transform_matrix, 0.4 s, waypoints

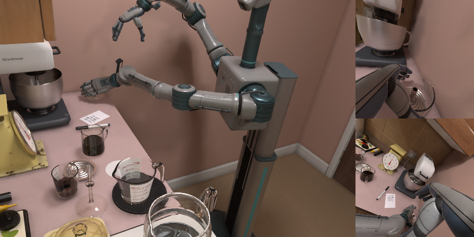R 531 -152 1254, 0 0 -100, 100 9 0, 93, tips 15 -10 122, 21 103 119, 4 105 123, -13 105 119, -28 101 98. L 682 -299 966, 26 -74 -62, -94 -33 0, 93, tips 15 22 117, 21 -114 113, 4 -115 117, -12 -116 113, -29 -109 93. Camera 616 1107 1631, -22 -83 -51, -98 20 9
right matrix: -0.090 0.996 0.000 0.531 0.996 0.090 0.000 -0.152 -0.001 0.000 -1.000 1.254; gripper: 0.093; thumb: 0.015 -0.010 0.122; index: 0.021 0.103 0.119; middle: 0.004 0.105 0.123; ring: -0.013 0.105 0.119; little: -0.028 0.101 0.098
left matrix: 0.209 -0.942 0.261 0.682 -0.583 -0.334 -0.741 -0.299 0.785 0.003 -0.619 0.966; gripper: 0.093; thumb: 0.015 0.022 0.117; index: 0.021 -0.114 0.113; middle: 0.004 -0.115 0.117; ring: -0.012 -0.116 0.113; little: -0.029 -0.109 0.093

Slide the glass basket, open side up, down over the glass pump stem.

right matrix: -0.090 0.996 0.000 0.531 0.996 0.090 -0.001 -0.153 -0.001 0.000 -1.000 1.254
left matrix: 0.209 -0.943 0.260 0.684 -0.583 -0.334 -0.741 -0.298 0.785 0.003 -0.619 0.966; thumb: 0.015 0.017 0.118; index: 0.021 -0.117 0.111; middle: 0.004 -0.114 0.117; ring: -0.012 -0.109 0.118; little: -0.028 -0.100 0.100
